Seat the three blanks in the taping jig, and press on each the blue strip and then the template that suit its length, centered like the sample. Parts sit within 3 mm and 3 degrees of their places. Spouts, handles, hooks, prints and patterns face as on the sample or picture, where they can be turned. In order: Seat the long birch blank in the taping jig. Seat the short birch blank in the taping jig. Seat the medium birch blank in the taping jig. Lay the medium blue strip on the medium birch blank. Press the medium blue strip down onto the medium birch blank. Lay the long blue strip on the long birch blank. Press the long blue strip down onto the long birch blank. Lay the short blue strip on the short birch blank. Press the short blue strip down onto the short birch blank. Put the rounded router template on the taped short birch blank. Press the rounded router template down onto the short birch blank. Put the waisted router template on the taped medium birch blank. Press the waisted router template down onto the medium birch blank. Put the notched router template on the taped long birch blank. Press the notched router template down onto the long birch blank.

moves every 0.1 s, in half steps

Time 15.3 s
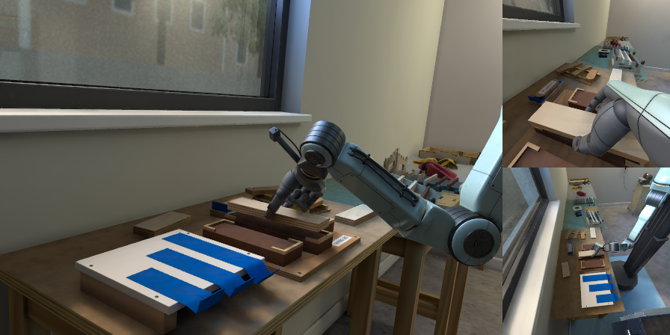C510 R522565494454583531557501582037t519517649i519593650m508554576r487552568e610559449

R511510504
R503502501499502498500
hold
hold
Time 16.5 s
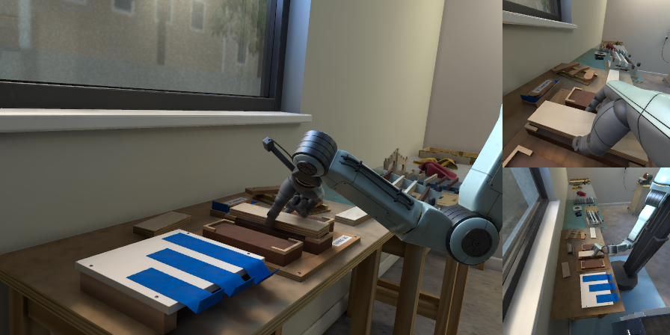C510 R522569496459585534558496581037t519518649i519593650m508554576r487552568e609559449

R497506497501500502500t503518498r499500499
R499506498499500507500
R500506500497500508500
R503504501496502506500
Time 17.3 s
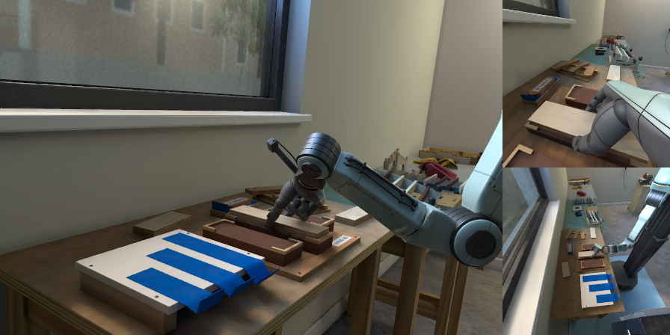C510 R522571495455584532559501581037t520518649i519594650m508554576r486552567e611560450

R500502500t501513499i501487499
Rt500504500i500496500
Rt500499500i500501500
hold
Rt500499500i500501500
hold
Rt500497500i500503500
Rt500494500i500506500m500499504r500499504
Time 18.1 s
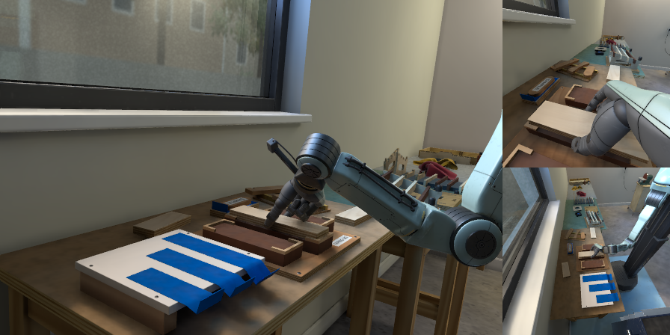C510 R522571495455584532559501581041t520515649i519596650m508554576r486552567e611560450

Rt499495500m500500507r500499506
Rt499498500i500503500m500500507r501499506
Rm500500507r501499507
Rm500499506r500499506
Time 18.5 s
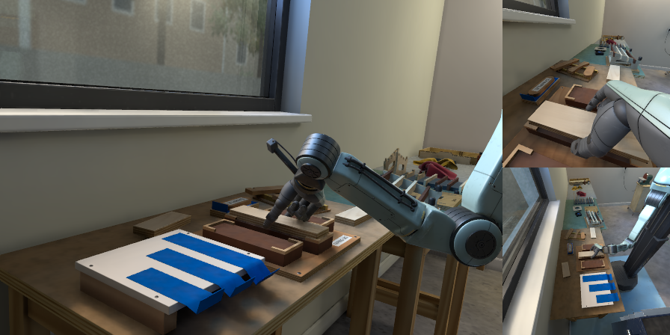C510 R522571495455584532559501581047t519511649i519601650m508554584r487550574e611560450

Rm500499505r500498505
Rr500499503
Rm500500502
R500496500
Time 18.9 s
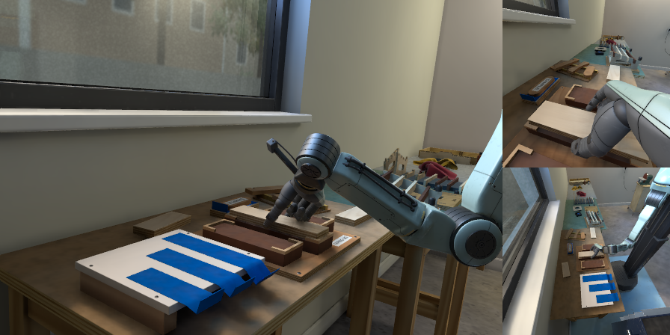C510 R522571495455584532559501581046t519511649i519601650m508553589r487548579e611560450

R498482501
R494466502500496500500t500498500i500502500
R481462506502484504500
R463468511502472506500
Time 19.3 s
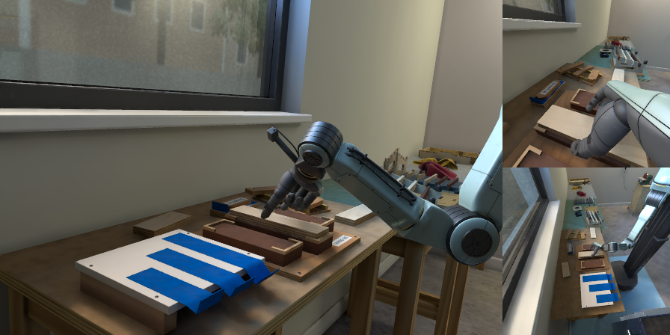C510 R519564496452583529552501585049t519510649i519603650m508553590r487549579e609559450

R455478513505466507500
R452486514503464507500
R452492514503462507500
R452496514503462507500
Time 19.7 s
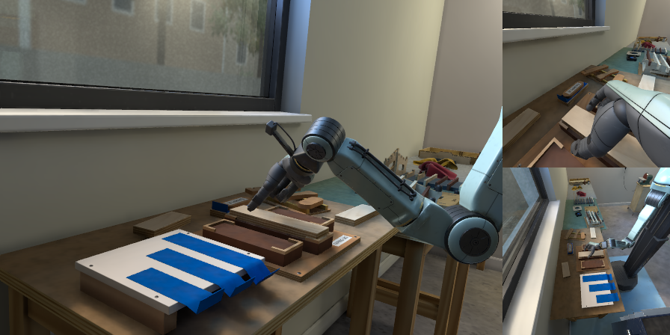C510 R508561499442580516527501596049t519509649i519603650m508553590r487549579e611559452

R452500514501462508500
R452500514501462506500
R450502515501462506500
R448502516501462506500
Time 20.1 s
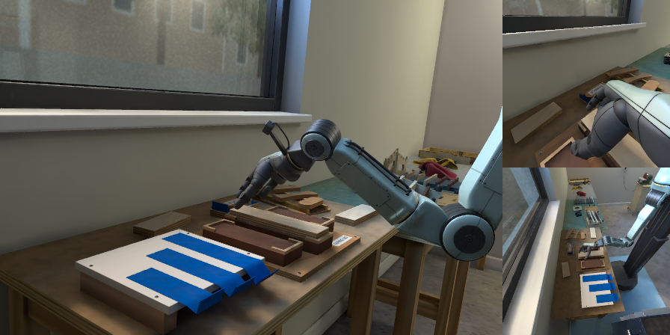C510 R496561501437577498499501600049t519509649i519603650m508553590r487549579e611560455

R448504516502462504500
R448504516501462502500
R448504516499462503500
R448506516500462500500
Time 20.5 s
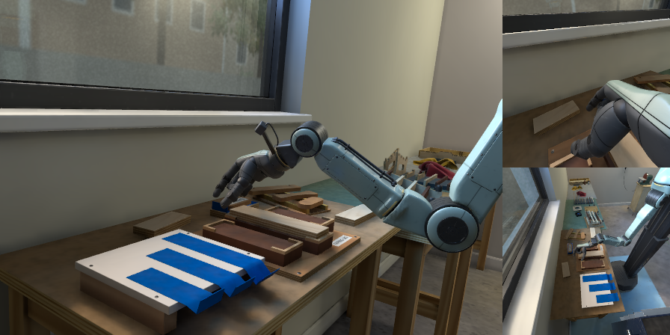C510 R485562504439577481470501595049t519509649i519603650m508553590r487549579e607558461

R446506516500462500500
R446508516500462500500
R448508516502462499500
R445508515503462497500
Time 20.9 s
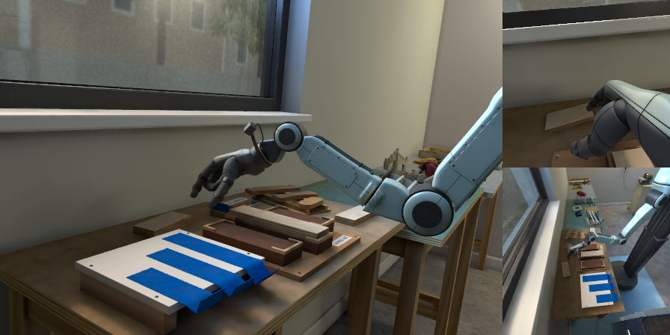C510 R473564506448578465444500583049t519509649i519603650m508553590r487549579e598552469

R445510513503464497500
R445510513505464496500
R447512514505464496500
R447512514505464496500
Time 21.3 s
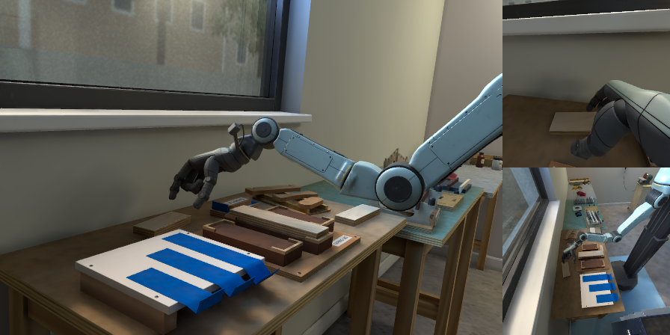C510 R462567509462581455423500564049t519509649i519603650m508553590r487549579e586542478

R453514512505468496500
R456514510506472498500
R464514507506476498500
R472512505504480498500
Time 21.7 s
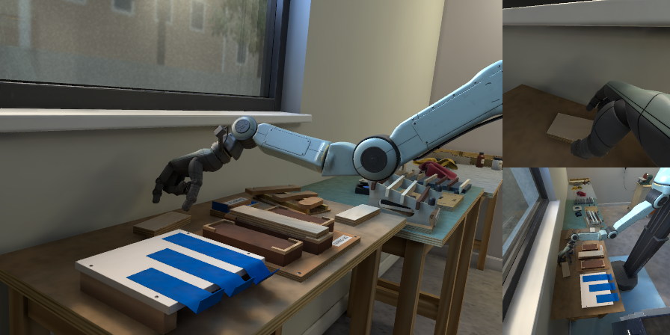C510 R454569511474583451412500547049t519509649i519603650m508553590r487549579e574529486

R484510503502488499500
R494506501
hold
hold
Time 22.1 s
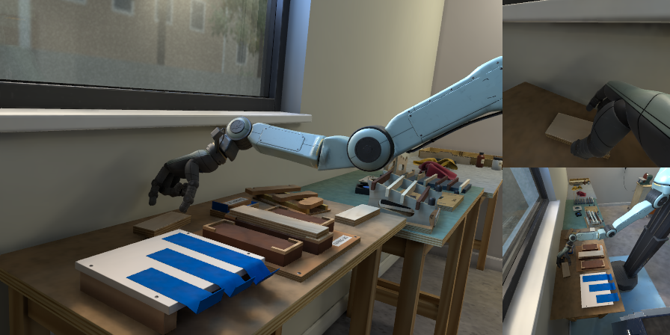C510 R452571511476584451410500544049t519509649i519603650m508553590r487549579e571524489

hold
hold
R498514494
R495528489
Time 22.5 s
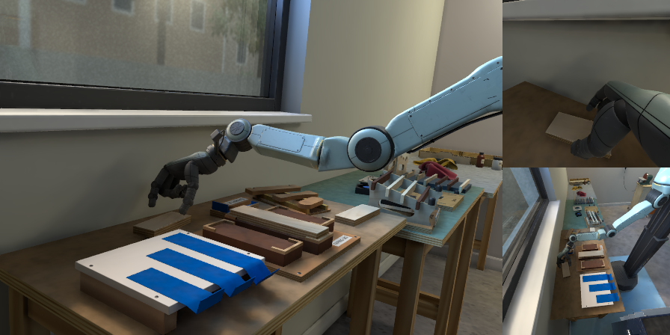C510 R452573510476584451410500544049t519509649i519603650m508553590r487549579e571524488

R495534489
R494532492
R496528495502500499500
R500524500
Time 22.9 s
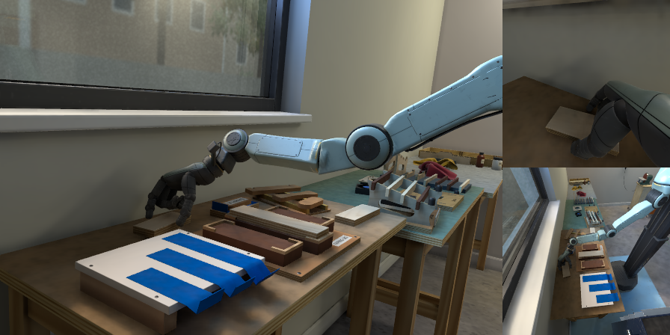C510 R451579509476584451410500544049t519509649i519603650m508553590r487549579e569523488

R501514502
hold
hold
R502500499i500498500
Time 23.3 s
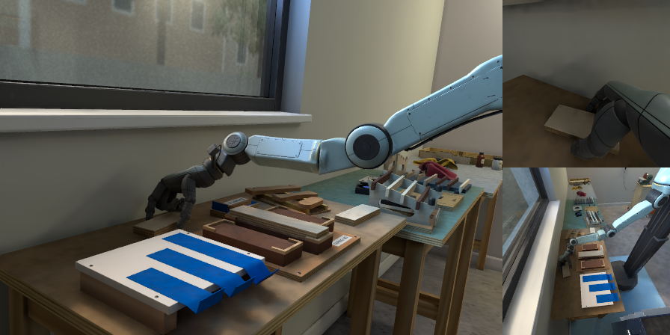C510 R451581509476584451410500544049t519509649i519603650m508553590r487549579e569522488

Rt500504500i500495500
hold
Ri500495500
Rt500503500i500495500
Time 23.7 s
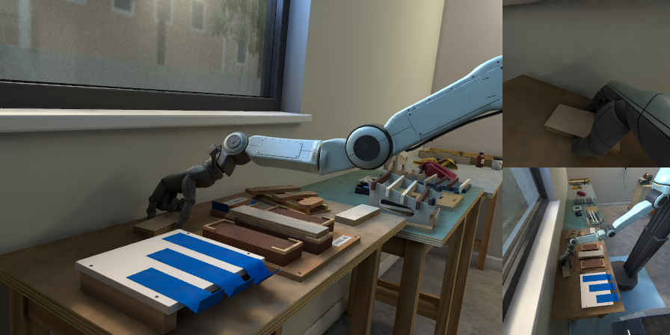C510 R451581509476584451410500544043t519513649i519597650m508553590r487549579e569523488

Rt500503500i500495500
Rt500503500i500495500
Rt500504500i500495500
Rt501502500i501497500
Rt501509499i501492499m500500497r500500498
Rt501515498i502486498m500499496r500500496
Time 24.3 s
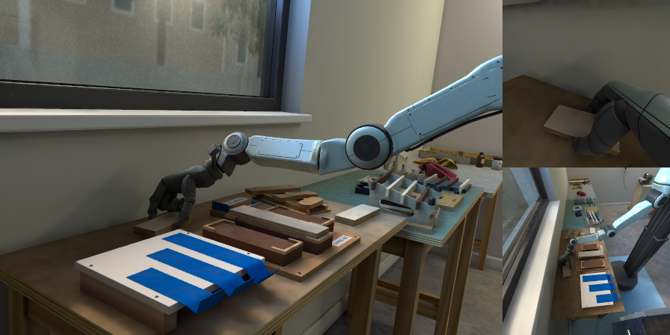C510 R451581509476584451410500544038t519516649i520593650m508553588r487549578e569523488

Rt501516498i502484498
Rt501517498i502483498m500500496r500500496
Rt501517498i502482497m500500496r500500497
Rm500500496r500500497
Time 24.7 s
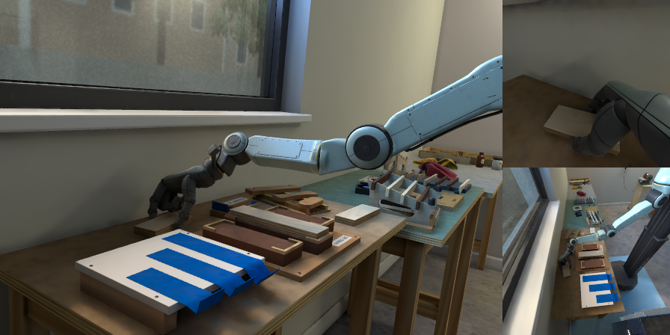C510 R451581509476584451410500544037t519516649i520592650m508552583r487549574e569523488

Rm500500496r500501497
hold
R500496500m500500496r500501497
R502480499
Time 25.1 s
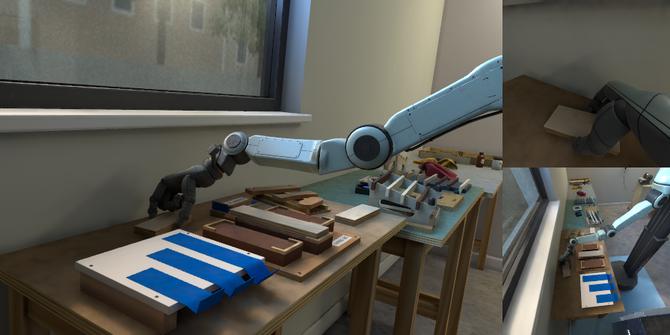C510 R451580509476584451410500544037t519516649i520592650m508552579r487550570e569523488

R504464500500502500500m500501497r500501497
R516460502500508500500
R527462502500514500500
R533466501500516500500m500501499r500501499
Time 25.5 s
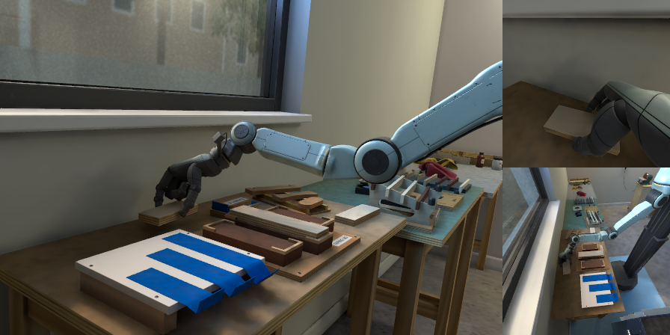C510 R455572509472584454414500551037t519516649i520592650m508553577r487551568e574530485

R536466502498518501500
R545470503498524501500
R552474504500528500500
R560476503499532498500
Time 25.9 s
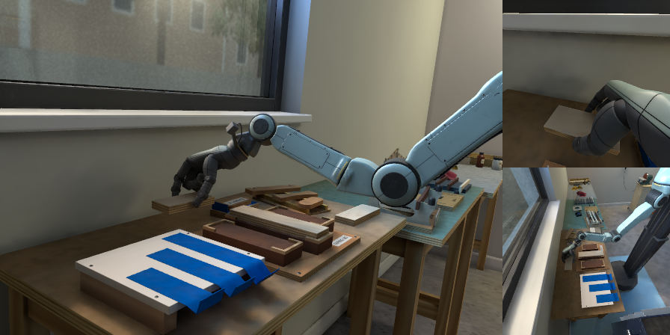C510 R465565510463584460425499566037t519516649i520592650m508554576r487551567e584541479

R564478503499536498500
R566482502500536500500
R566486502500536500500
R567488504499536498500
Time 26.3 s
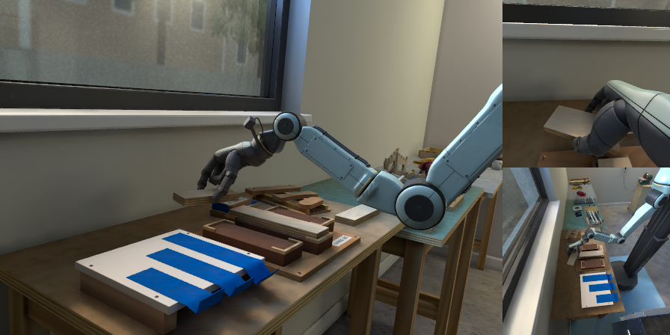C510 R479561512453584471447499585037t519516649i520592650m508554576r487551567e595550472

R567490504499536498500
R566492502499536498500
R566496502499538498500
R566496502499538498500
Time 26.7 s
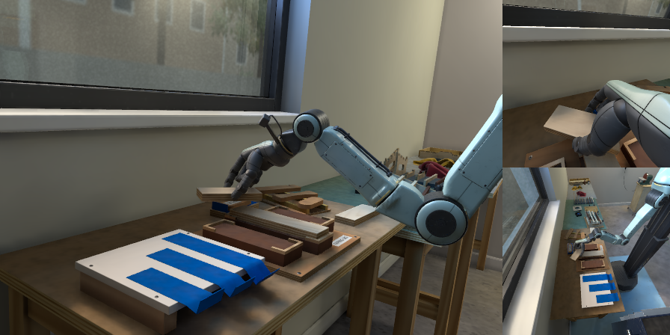C510 R494559513447584485473500596037t519516649i520592650m508554576r487551567e604556466

R566498502500538500500
R564500503502536499500
R564502503501536497500
R564502503499538498500
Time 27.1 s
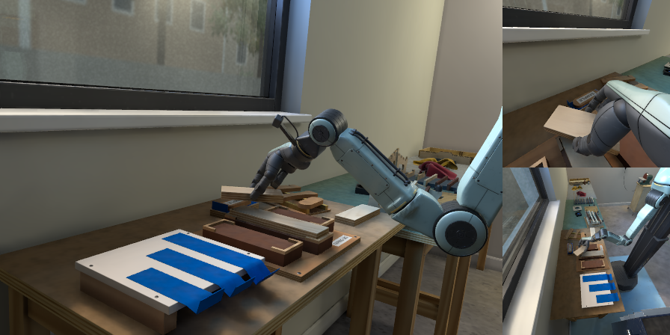C510 R508559514445583501501500600038t519516649i520592650m508554576r487551567e611559460

R564504503499538498500
R564506503499538498500t502518498
R562508504499538498500
R562512504499538498500
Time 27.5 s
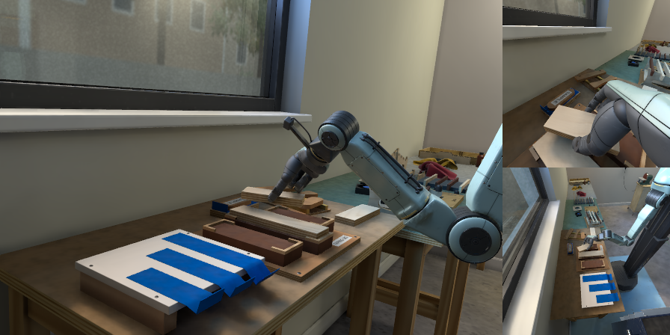C510 R522560516447583516529500596038t519516649i520592650m508554576r487551567e616561457

R562512504501536497500
R560516503501536497500
R558522503499534498500
R545524503499528498500
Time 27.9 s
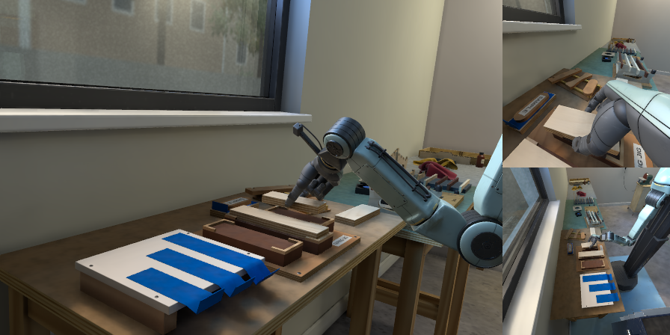C510 R536564517453583529553500585038t519516649i520592650m508554576r487551567e621562455

R531524502499520498500
R516516502499510498500
hold
R500500500
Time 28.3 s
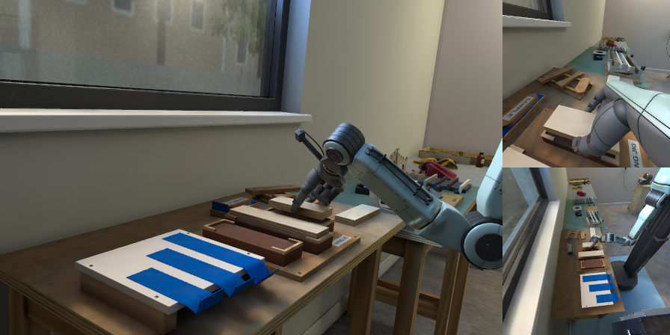C510 R539567518456584532558500581038t519516649i520592650m508554576r487551567e622563454

hold
hold
R500504500501498493500
R500508500503498486500
R500510500
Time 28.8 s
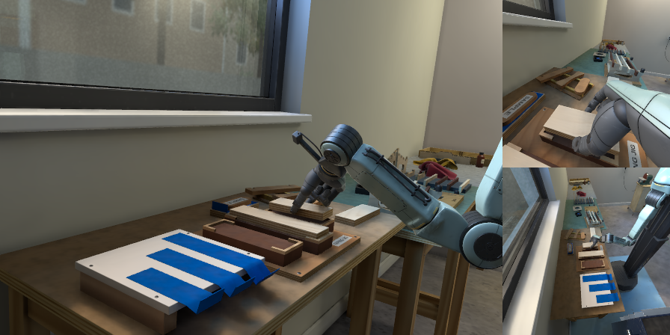C510 R539568518460586532558496582038t519516649i520592650m508554576r487551567e621562454

R498510501
R496506502
R494504501
R495506498501500502500
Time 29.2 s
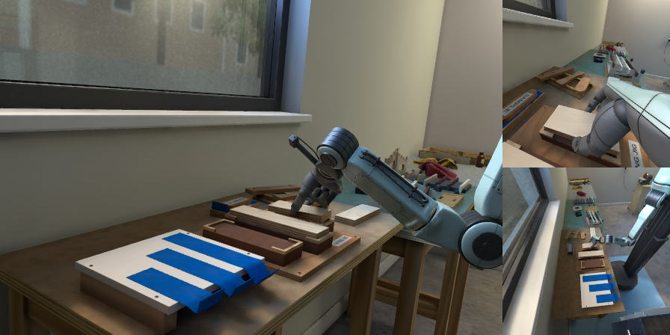C510 R538569518461586532558495582038t519516649i520592650m508554576r487551567e621562454

R497508497502500506500
R501508497501502506500
R502506499497502508500
R502504499496500506500
